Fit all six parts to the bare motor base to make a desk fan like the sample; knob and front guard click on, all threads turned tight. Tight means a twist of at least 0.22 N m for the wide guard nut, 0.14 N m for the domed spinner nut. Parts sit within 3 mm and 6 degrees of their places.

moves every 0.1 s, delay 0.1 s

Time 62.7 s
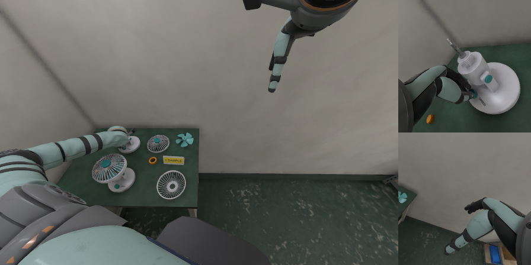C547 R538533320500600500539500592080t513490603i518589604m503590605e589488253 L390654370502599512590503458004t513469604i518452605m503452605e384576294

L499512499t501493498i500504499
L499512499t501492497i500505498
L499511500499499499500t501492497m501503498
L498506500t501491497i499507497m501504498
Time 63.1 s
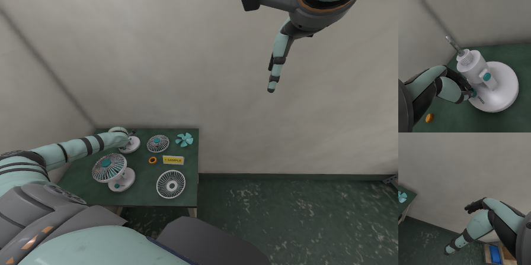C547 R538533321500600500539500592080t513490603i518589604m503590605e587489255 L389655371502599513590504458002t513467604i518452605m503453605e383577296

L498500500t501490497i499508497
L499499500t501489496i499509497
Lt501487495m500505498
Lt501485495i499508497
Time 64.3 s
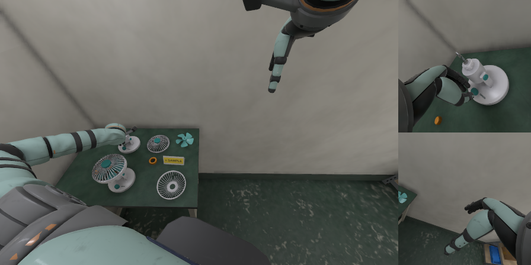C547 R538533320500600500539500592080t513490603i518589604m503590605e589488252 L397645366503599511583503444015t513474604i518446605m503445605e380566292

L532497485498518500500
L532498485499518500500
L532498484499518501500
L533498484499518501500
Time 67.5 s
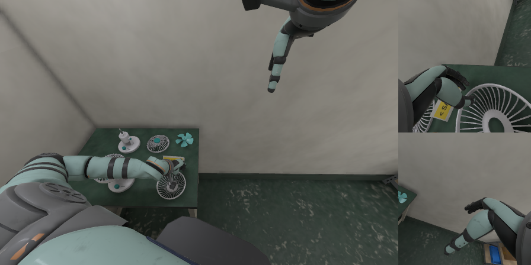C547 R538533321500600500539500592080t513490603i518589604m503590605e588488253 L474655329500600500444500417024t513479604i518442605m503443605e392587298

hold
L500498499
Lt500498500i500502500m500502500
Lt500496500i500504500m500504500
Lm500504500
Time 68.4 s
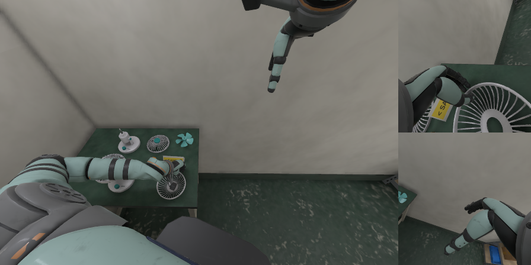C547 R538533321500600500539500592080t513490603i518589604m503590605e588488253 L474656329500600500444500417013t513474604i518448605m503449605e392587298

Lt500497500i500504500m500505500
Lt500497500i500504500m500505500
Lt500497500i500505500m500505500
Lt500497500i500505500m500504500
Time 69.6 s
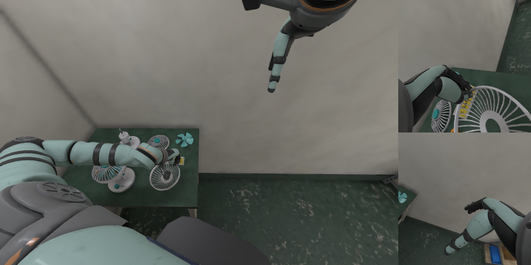C547 R538533321500600500539500592080t513490603i518589604m503590605e588488253 L470635333500600500445500416000t512467604i518459604m504458605e388573302

L465474529499499500500t506467480i498520488m501514492
L463480532i498521487
L462483533
L462484533500499501500
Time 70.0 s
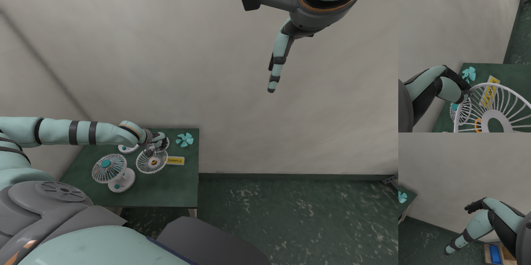C547 R538533321500600500539500592080t513490603i518589604m503590605e589488253 L455625347500600499446500416000t512467603i517458605m503458605e382551299

L462484532
L462483533
L461483533500499500500
L461484532
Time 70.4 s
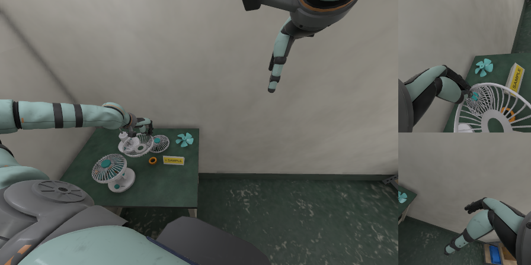C547 R538533321500600500539500592080t513490603i518589604m503590605e589488253 L438619362500600499447499415000t512467603i517458605m503458605e382539296

L462484532501499501500
L462483532
L462483532500499501500
L463485532
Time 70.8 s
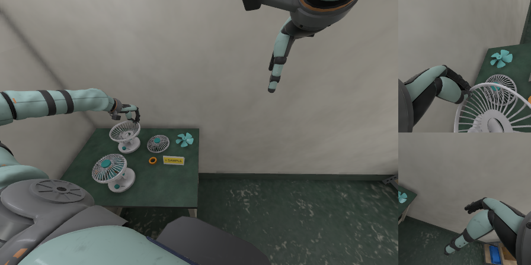C547 R538533320500600500539500592080t513490603i518589604m503590605e589488252 L421612378500600499448499415000t512467603i517458605m503458605e382537297

L462490533
L463497531
L475513521500499501500
L488526510
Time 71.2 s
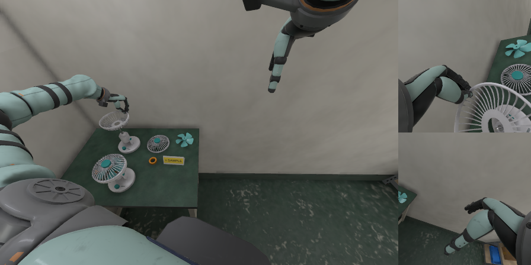C547 R538533320500600500539500592080t513490603i518589604m503590605e589488252 L404610392500600499448499414000t512467603i517458605m503458605e385547302

L494519503501497501500
L497506500501495501500
hold
hold
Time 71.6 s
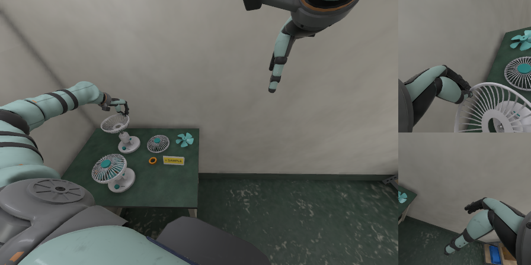C548 R538533320500600500539500592080t513490603i518589604m503590605e589488252 L402617394499600499452499412000t513467603i517458605m503458605e387553305

hold
hold
hold
L501498499
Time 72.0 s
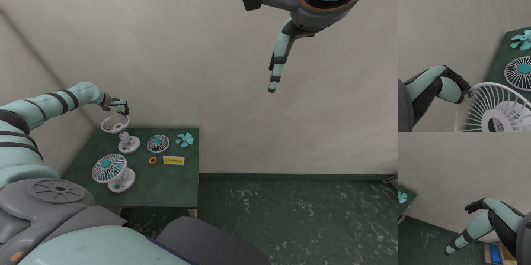C547 R538533320500600500539500592080t513490603i518589604m503590605e589488252 L402617394499600499453499412000t513467603i517458605m503458605e386553305

L502504500499500501500
L503516502499500504500
L503523502499500505500
L502523501499500503500
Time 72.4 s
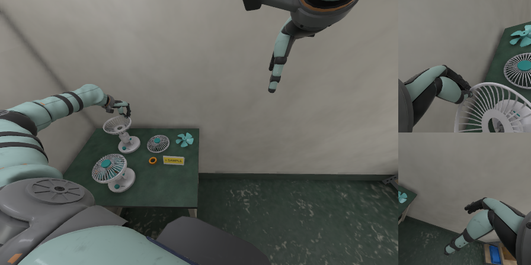C547 R538533320500600500539500592080t513490603i518589604m503590605e589488252 L402623395496600498452496412000t513467603i517458605m503458605e388555307

L501518500499499501500
L501511499
L500505498500500501500
L500503497
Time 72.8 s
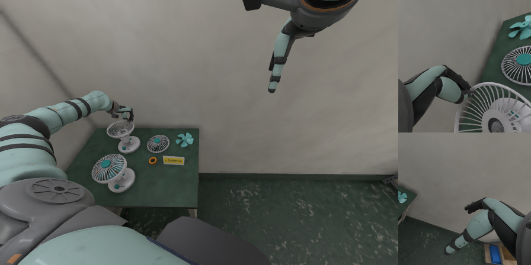C548 R538533320500600500539500592080t513490603i518589604m503590605e589488252 L402630396494600496453494412000t513467603i517458605m503458605e390561309

L500501496501500500500
L499500495503500498500
L499501495505500498500
L499502496504500498500
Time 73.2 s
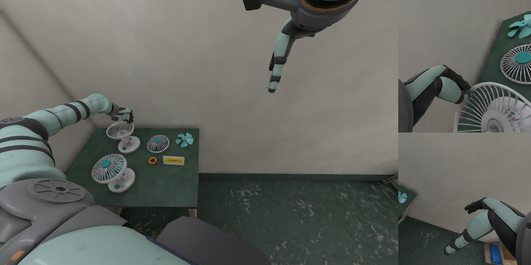C547 R538533320500600500539500592080t513490603i518589604m503590605e589488252 L402632395495600499453497412000t513467603i517458605m503458605e389561308

L499502497503500499500
hold
hold
hold
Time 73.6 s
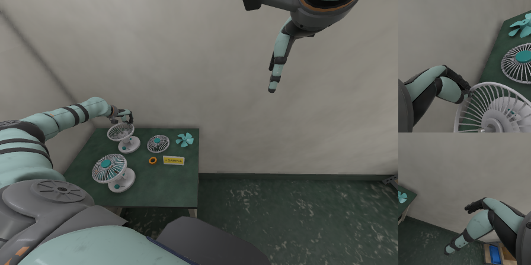C547 R538533320500600500539500592080t513490603i518589604m503590605e589488252 L401633394497600503453501412000t513467603i517458605m503458605e388562306

hold
hold
L502498498
hold
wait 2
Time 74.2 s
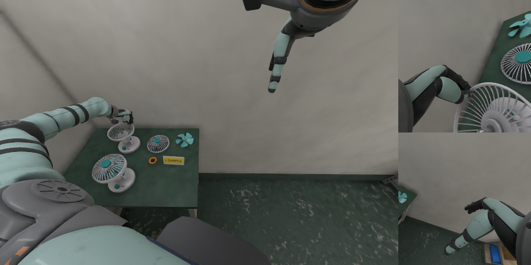C547 R538533320500600500539500592080t513490603i518589604m503590605e589488252 L402633394496600503453501412000t513467603i517458605m503458605e388562306

L500497498t503482492i499511495m501507496
Lt500499500i500501500m500501500
L501497498t500501500i500499500m500499500
Lt500501500i500499500m500499500
Lt500501499i500498499m500498499
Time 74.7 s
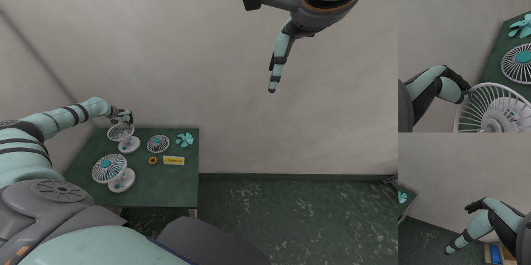C547 R538533320500600500539500592080t513490603i518589604m503590605e589488252 L402633394496600503453501412000t512469604i518457605m504457606e388562306

L501497499t500502499i500497499m500497499
Lt500508500i500490500m499488500
L501494498t500515500i500485500m500484500
L503482495500497499500t500518501i500482501m500482500e496482499
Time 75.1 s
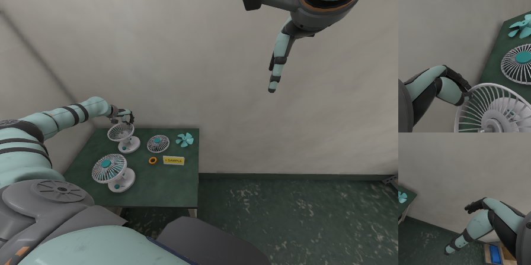C547 R538533320500600500539500592080t513490603i518589604m503590605e589488252 L402632394496600503453501412006t512471603i518453604m504453605e388562306

L506472491500494499500t500519501i500481501m500482500e493469496
L514477482499488500500i500485500m500486500e492465491
L522489473499484500500t500507500i500491500e493469489
L525499469500483499500
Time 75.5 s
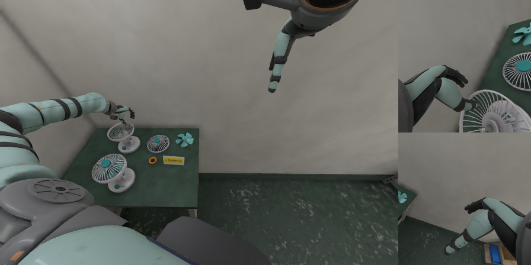C548 R538533320500600499539500592080t513490603i518589604m503590605e589488252 L405624390496600502463500407048t512492605i518431606m503431605e385549303

L525505468499482499500
L525507469499481499500
L524507471500481499500
L524507471500482499500
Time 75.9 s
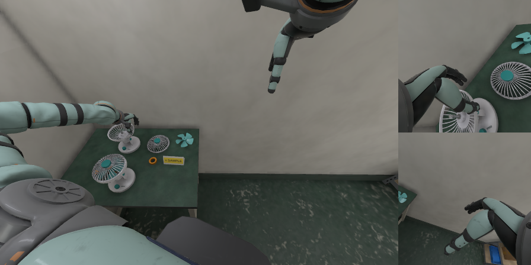C547 R538533321500600500539500592080t513490603i518589604m503590605e589489253 L415627377497600500489500401053t512494604i518427605m504428605e382543299

L524507470500482499500
L524508470500482499500
L524511471500482499500
L522515472500481499500
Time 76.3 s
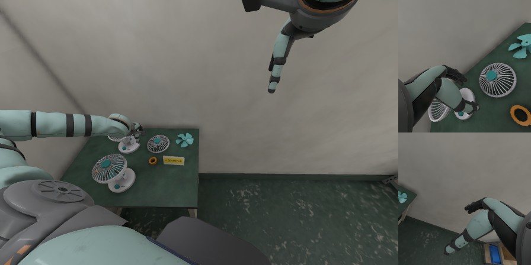C547 R538533321500600500539500592080t513490603i518589604m503590605e589489253 L426631364498600500517500401054t512494604i518427605m504428605e382547299

L520520475500481499500
L516527480499482500500e511535512
L511531486500482500500
L506532492500483500500
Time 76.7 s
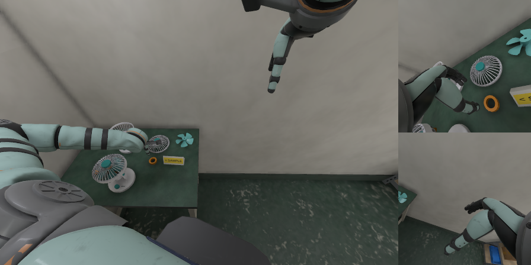C547 R538533321500600500539500592080t513490603i518589604m503590605e589488253 L434640353500600500544500410054t512494604i518427605m504428605e386560303

L502530496500485500500
L501518498500489500500
L500505498500493500500
L500499499501496500500
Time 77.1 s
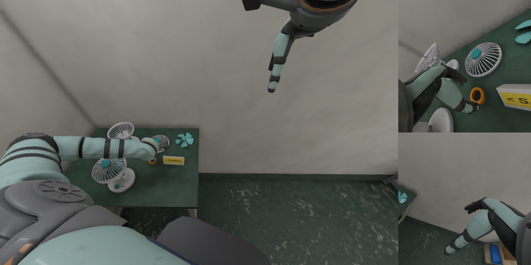C547 R538533320500600500539500592080t513490603i518589604m503590605e589488252 L436653351500600499563499422054t512494604i518427605m504428605e391573305

hold
L501498499500500500500
hold
L500500499
L500508499
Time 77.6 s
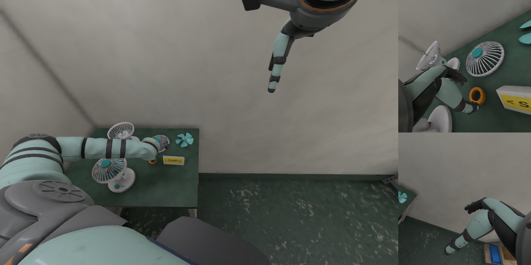C547 R538533321500600500539500592080t513490603i518589604m503590605e589488253 L436653351500600500566500425054t512494604i518427605m504428605e391574306

L500516499
L500518499
L500515499
L500508499
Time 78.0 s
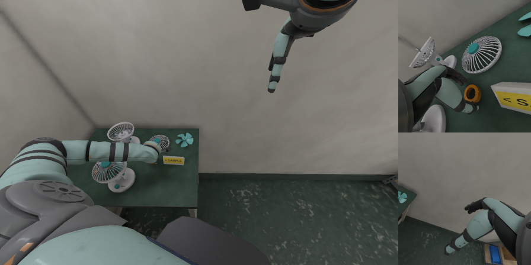C547 R538533321500600500539500592080t513490603i518589604m503590605e589488253 L435659351500600500566500425054t512494604i518427605m504428605e393578305

hold
hold
hold
Lt500494500i500505500m500505500
hold
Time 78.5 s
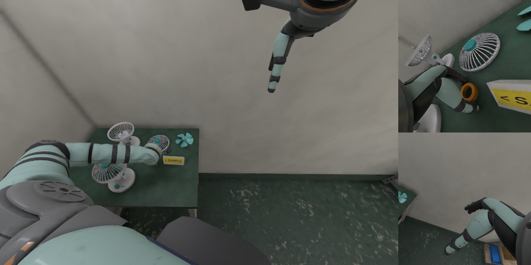C547 R538533320500600500539500592080t513490603i518589604m503590605e589488253 L435662351500600500566500425053t512494604i518427605m504428605e393580305

Li500505500m500505500
Lt500495500i500505500m500505500
Lt500496500i500505500m500505500
Lt500496500i500505500m500505500
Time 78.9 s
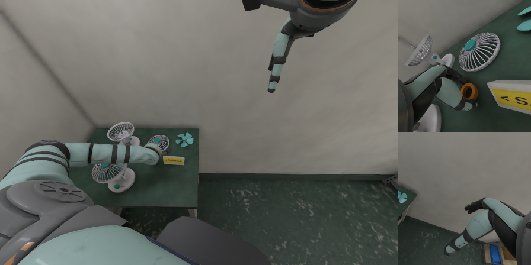C547 R538533321500600500539500592080t513490603i518589604m503590605e589488252 L435662351500600500566500425041t512487604i518434605m504434605e393580305

Lt501500500i500505500m500502500
Lt500498500i500502500
Lt501490498i500505499m500502499
Lt501482497i500509498m500504499
L501490499t501480496i500511498m500505499
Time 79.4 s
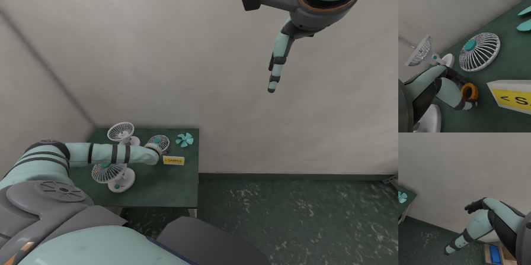C547 R538533321500600500539500592080t513490603i518589604m503590605e589488253 L435662351500600500566500425037t513486604i518437605m504436605e393580305

L501475499t501480496i500513498m500507499
L501462499i499513497m500508498e492475504
L500456499i499514497
L500452499
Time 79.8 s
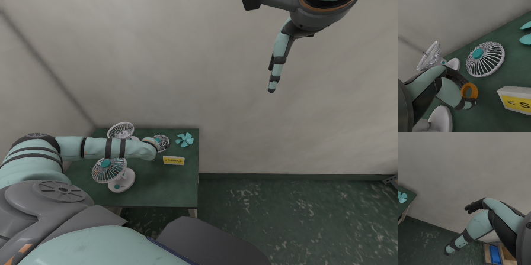C547 R538533320500600500539500592080t513490603i518589604m503590605e589488252 L435650351500600500566500425035t512485604i518437605m503437605e391573305

L501451499
L501452499
L501452499
L501454499
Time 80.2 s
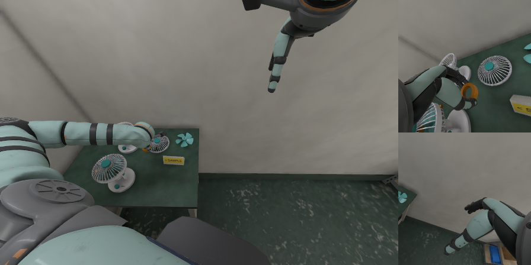C547 R538533320500600500539500592080t513490603i518589604m503590605e589488252 L435629351500600500566500425035t512485604i518438605m503437605e387560306

L501458499
L501469499
hold
L500496499
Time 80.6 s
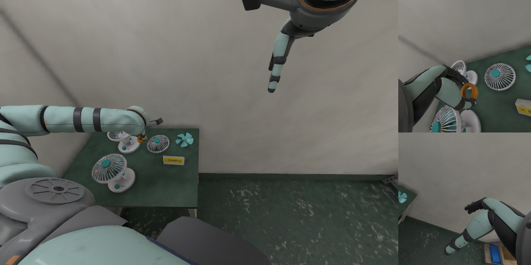C547 R538533321500600500539500592080t513490603i518589604m503590605e588488253 L435614351500600500566500425035t512485604i518438605m503437605e386548304

hold
hold
B499502505
B495508519
B489516536
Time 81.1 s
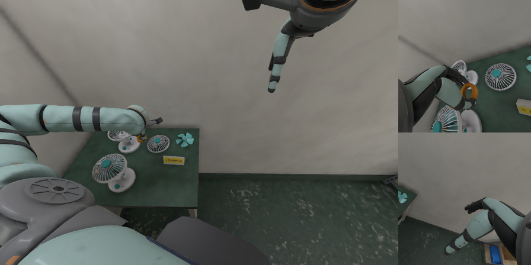C547 R538533320500600500539500592080t513490603i518589604m503590605e588488252 L435614351500600500566500425035t512485604i518438605m503437605e385548304

B485521548
B484523553
B485522551
B488517540
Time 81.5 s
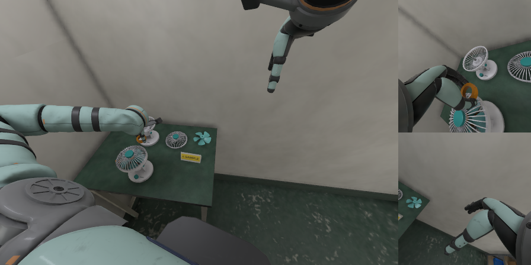C548 R537533320500600500539500592080t513490603i518589604m503590605e588488252 L435614351500600500566500425035t512485604i518438605m503437605e385547304

B493509522
hold
hold
L504498501500500501500
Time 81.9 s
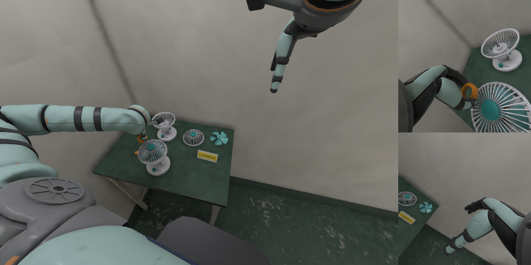C547 R539533320501600500539500592080t513490603i518589604m503590605e592489252 L437614351501600500566499424035t512485604i518438605m503437605e388548305

hold
hold
L496499497
hold
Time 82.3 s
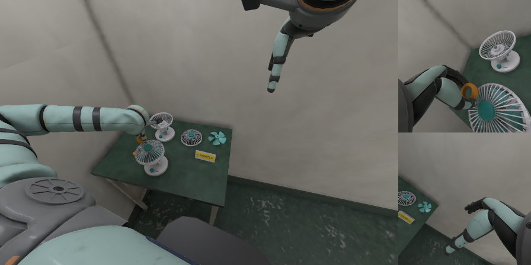C548 R537533320500600499539500592080t513490603i518589604m503590605e588488252 L435614351500600500566500425035t512485604i518438605m503437605e385548304

hold
hold
L503498502
L503500516500504500500
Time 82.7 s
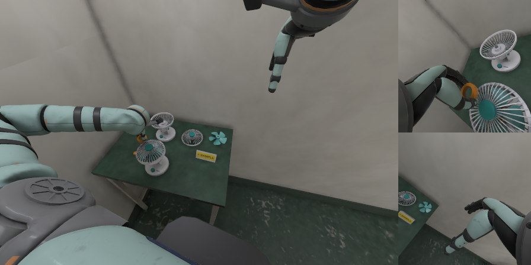C547 R538533321500600500539500592080t513490603i518589604m503590605e589488253 L436614351500600500566500425035t512485604i518438605m503437605e386548305

L505502532500509500500
L508503543501513500500
L511503548501516500500
L512502549501518500500
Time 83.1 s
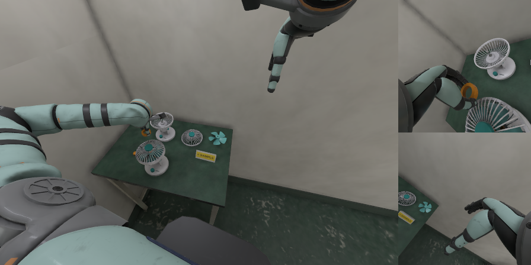C547 R538533321500600500539500592080t513490603i518589604m503590605e589488253 L438616364500600499556499417035t512485604i518438605m503437605e389553308

L512502549501518500500
L511503549502518500500
L511505548502518499500
L508511539502517499500
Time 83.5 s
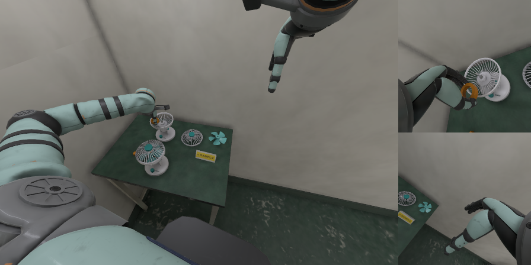C547 R538533320500600500539500592080t513490603i518589604m503590605e588488252 L443618386499600499532499405035t512485604i518438605m503437605e396562314

L506515529502515500500
L504510515502511500500
L502503504502507500500
hold
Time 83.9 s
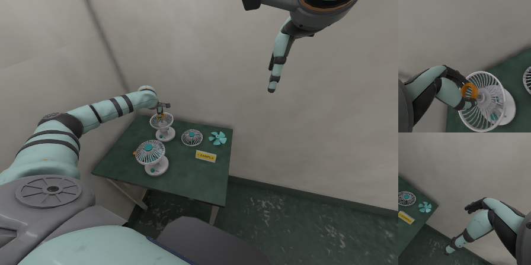C548 R538533320500600500539500592080t513490603i518589604m503590605e588488252 L446624400500600499511499401035t512485604i518438605m503437605e403567318

L500497498501501500500
hold
hold
hold
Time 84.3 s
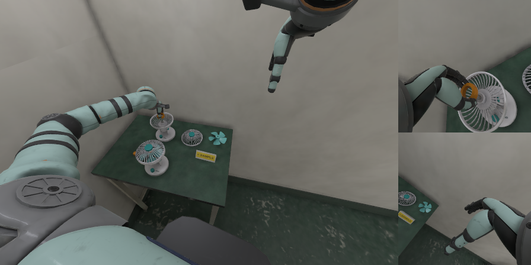C547 R538533320500600500539500592080t513490603i518589604m503590605e589488252 L446624400500600500508500400035t512485604i518438605m503437605e402567318

R501501499
R501506499e500506502 L501497498e499501502
R501510498e500512502 Le498504503
R501513498e500516502 L500497499e497507503
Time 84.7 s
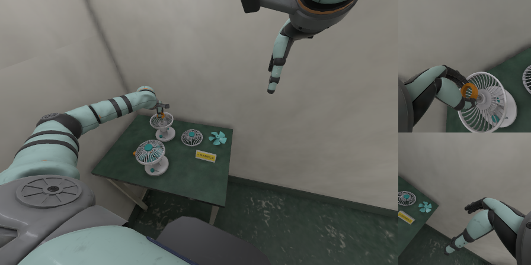C548 R538534320500600500539500592080t513490603i518589604m503590605e589488252 L446623400500600501508501400035t512485604i518438605m503437605e402567318

R501514499e500516503 Le497508503
R500516499e501517503 Le497509503
R500516498e501518504 L501497498e497509503
R501515497e501518504 L501498498e498508503
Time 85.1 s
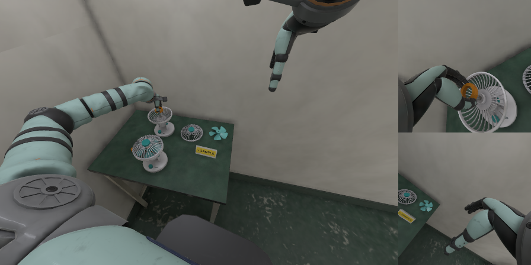C549 R537533318500600500539500592080t513490603i518589604m503590605e588487250 L445615397500600501508501400035t512485604i518438605m503437605e399562316

R501512497e501515503 Le499507503
R500509497e500511502 L501498499e499507502
R500505497e500507502 Le500505502
L500498498499500500500
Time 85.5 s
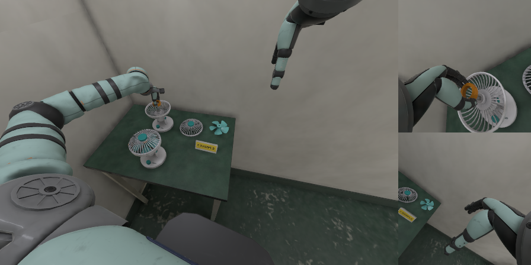C550 R535531315500600500539500592080t513490603i518589604m503590605e587486248 L443607394500600501508501400035t512485604i518438605m503437605e396557314

hold
hold
hold
hold
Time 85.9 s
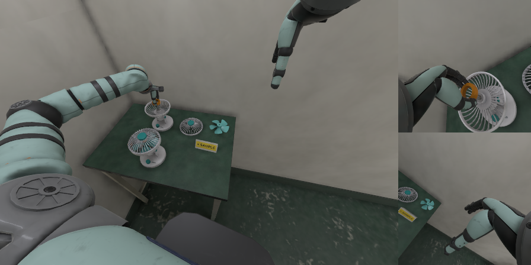C550 R535531314500600500539500592080t513490603i518589604m503590605e587486248 L443606394500600500508500400035t512485604i518438605m503437605e396557314

L500507499
L499516498
L499518498
L500516498
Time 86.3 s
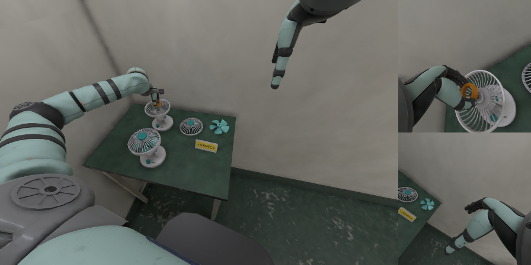C550 R535531314500600500539500592080t513490603i518589604m503590605e587486248 L443610394500600500508500400035t512485604i518438605m503437605e396558314

L501512498
L501508498
L501505498
L500503499
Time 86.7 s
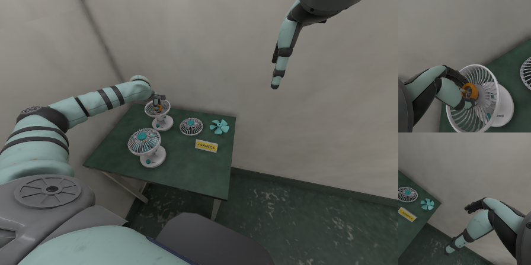C550 R535531314500600500539500592080t513490603i518589604m503590605e587486248 L443616394500600500508500400035t512485604i518438605m503437605e397561313

L500502499
L500502499
hold
hold
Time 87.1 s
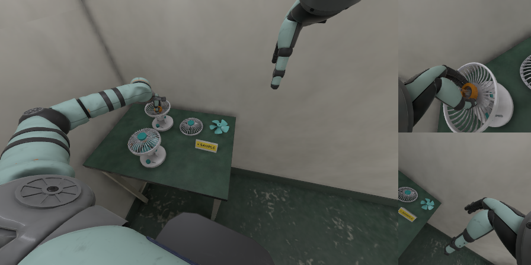C550 R535531314500600500539500592080t513490603i518589604m503590605e587486248 L443618394500600500508500400035t512485604i518438605m503437605e397562314

hold
hold
L501500498500512500500
L501500498500525500500
L500500498500535500500
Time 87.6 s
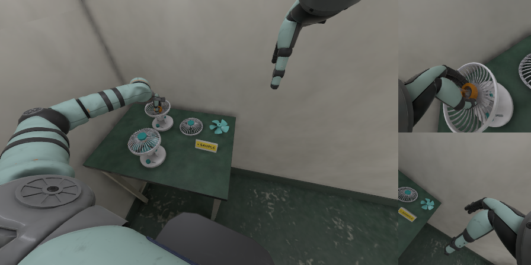C550 R535531314500600500539500592080t513490603i518589604m503590605e587486249 L443618394500600500500500400035t512485604i518438605m503437605e396562313

L500500498500543500500
L500500499500546500500
L500500499500546500500t503480496m501506499
L500500499500547499500
